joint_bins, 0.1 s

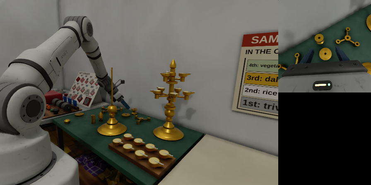R joints -30 48 89 -62 39 110, 706 222 78, 55 -34 -77, -52 -85 1, 75. Torso joints 449. Camera -26 -439 369, 78 59 -20, 61 -79 3

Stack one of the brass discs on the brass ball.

128 132 128 124 126 133 173 128
